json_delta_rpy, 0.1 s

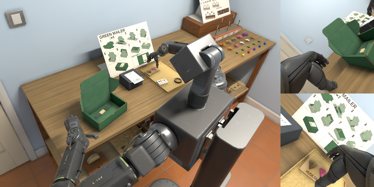R 624 -506 878, 0 1 -100, 100 -6 0, 73, tips 12 -4 104, 18 82 106, 3 82 106, -11 83 102, -23 80 90. L 507 225 923, 45 -20 -87, -79 36 -50, 53, tips 12 -6 104, 18 -73 105, 3 -72 105, -10 -72 103, -23 -74 92. Base. Camera -147 551 1770, 47 -57 -67, -74 -67 5

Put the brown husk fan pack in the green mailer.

{"right": {"position": {"x": 0.2, "y": 0.0, "z": -13.2}}, "left": {"grip": 0.67}}
